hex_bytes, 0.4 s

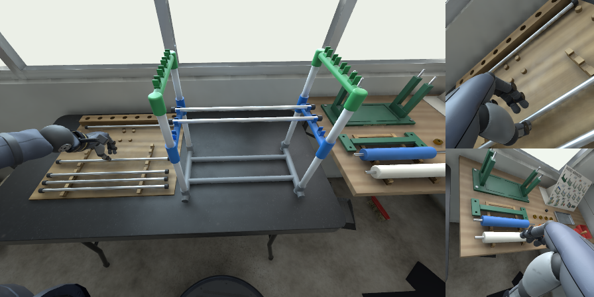R 470 264 208, 0 100 0, 56 0 83, 96, tips 15 -12 123, 21 106 124, 4 106 125, -13 107 122, -28 104 102. L -427 547 448, 0 100 0, 3 0 -100, 17, tips 15 -31 124, 24 -63 125, 6 -63 125, -10 -40 66, -22 -39 60. Base. Head 6 49. Camera 607, 0 75 66, 100 0 0

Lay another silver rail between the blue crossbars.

80080080080080080000080080080080080080080080080080080080080080080080D7F38A7800800800D1E800800800800800800800800800800800800800800800800800800800800
